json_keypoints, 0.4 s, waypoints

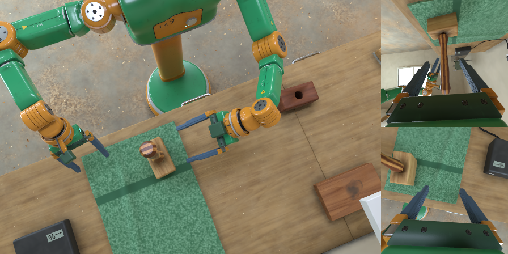R 368 -366 147, 45 6 -89, 13 -99 0, 80. L 428 -95 208, -6 -83 -55, 100 -6 -1, 78. Camera 502 -112 958, -15 6 -99, 37 93 0
{"right": {"points": [314.9, -372.7, 254.4, 362.0, -316.2, 147.2, 374.9, -415.3, 147.2]}, "left": {"points": [434.8, 4.5, 274.0, 477.0, -98.3, 207.3, 379.0, -92.1, 208.0]}}

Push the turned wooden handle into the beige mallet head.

{"right": {"points": [315.0, -373.0, 254.3, 362.1, -316.4, 147.1, 374.9, -415.6, 147.1]}, "left": {"points": [436.0, 7.4, 275.7, 477.6, -95.6, 208.8, 379.7, -89.0, 209.8]}}
